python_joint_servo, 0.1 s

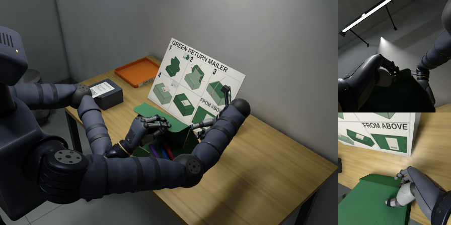R joints 68 27 -49 47 91 -101 47, 600 -181 106, -64 67 -38, 53 3 -85, 46, tips 16 5 124, 15 88 126, 7 43 74, -10 40 66, -21 39 60. L joints 69 -5 -110 102 -54 -103 99, 462 -179 225, 95 -29 -11, -11 -1 -99, 0, tips 17 -40 124, 26 -52 125, 6 -52 126, -10 -42 56, -22 -41 51. Torso joints 637. Base. Camera -173 -785 963, 58 54 -61, 68 -73 1
right.servo_j([1.182, 0.479, -0.849, 0.818, 1.586, -1.759, 0.821])
right.gripper.move(0.046)
right.move_thumb(0.016, 0.005, 0.124)
right.move_index(0.015, 0.088, 0.126)
right.move_middle(0.007, 0.043, 0.074)
right.move_ring(-0.010, 0.040, 0.066)
right.move_little(-0.021, 0.039, 0.060)
left.servo_j([1.211, -0.096, -1.924, 1.776, -0.935, -1.803, 1.736])
left.gripper.move(0.000)
left.move_thumb(0.017, -0.040, 0.124)
left.move_index(0.026, -0.052, 0.125)
left.move_middle(0.006, -0.052, 0.126)
left.move_ring(-0.010, -0.042, 0.056)
left.move_little(-0.022, -0.041, 0.051)
torso.move(0.637)
base.move(0.000, 0.000, 0.000)

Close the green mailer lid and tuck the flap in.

right.servo_j([1.183, 0.479, -0.849, 0.818, 1.586, -1.758, 0.820])
right.gripper.move(0.045)
right.move_thumb(0.015, 0.005, 0.124)
right.move_ring(-0.010, 0.040, 0.065)
right.move_little(-0.021, 0.039, 0.059)
left.servo_j([1.139, -0.094, -1.966, 1.686, -1.107, -1.785, 1.748])
left.move_thumb(0.019, -0.071, 0.107)
left.move_index(0.020, -0.037, 0.118)
left.move_middle(0.005, -0.036, 0.116)
left.move_ring(-0.010, -0.042, 0.057)
left.move_little(-0.021, -0.041, 0.052)
